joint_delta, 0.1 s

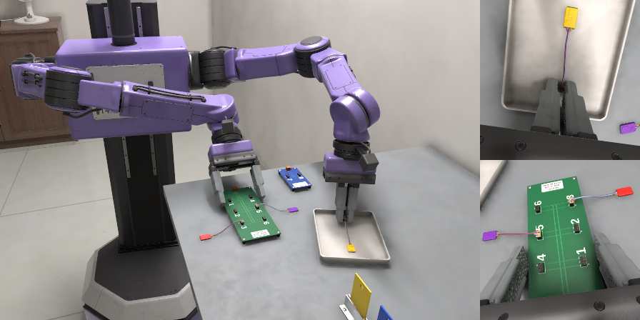R joints 102 -22 76 73 26 93 70, 501 234 21, 77 8 -63, 11 -99 0, 79. L joints 118 60 57 77 82 84 -29, 606 426 23, 24 -7 -97, -28 -96 0, 9. Torso joints 562. Camera 1236 74 519, -86 18 -48, 20 98 1

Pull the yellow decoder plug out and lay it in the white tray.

R488498497490507493496490 L494493501486506499493491 T499
